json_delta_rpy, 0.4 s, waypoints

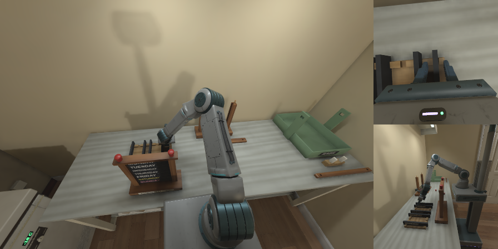R 588 199 42, 47 -1 -88, -2 -100 0, 37. Base. Camera 4 139 799, 70 -10 -71, -14 -99 0

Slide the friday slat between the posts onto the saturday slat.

{"arm": {"position": {"x": 0.3, "y": -0.2, "z": -4.0}, "rotation": {"roll": 0.1, "pitch": -0.1, "yaw": 0.0}}}
